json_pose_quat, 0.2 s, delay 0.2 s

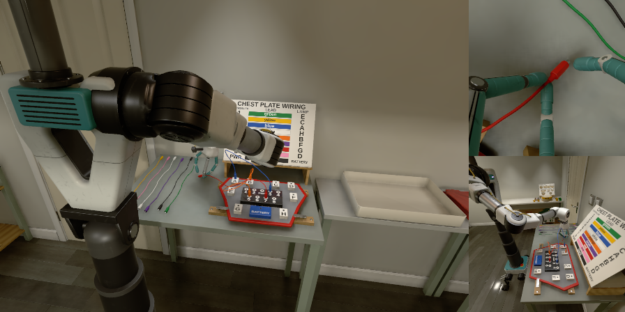R 643 -68 874, 14 26 -96, 99 4 15, 24, tips 0 -7 199, 36 21 199, -6 3 199. Base. Camera -415 -365 1549, 88 12 -46, 14 -99 2
{"arm": {"position": [0.643, -0.068, 0.874], "rotation": [0.040, -0.680, -0.718, -0.143], "gripper": 0.024, "thumb": [0.000, -0.007, 0.199], "index": [0.036, 0.021, 0.199], "middle": [-0.006, 0.003, 0.199]}, "base": [0.000, 0.000, 0.000]}

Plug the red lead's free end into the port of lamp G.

{"arm": {"position": [0.644, -0.065, 0.886], "rotation": [0.073, -0.665, -0.702, -0.246], "gripper": 0.023, "thumb": [0.000, -0.006, 0.199], "index": [0.037, 0.021, 0.200], "middle": [-0.005, 0.003, 0.199]}}
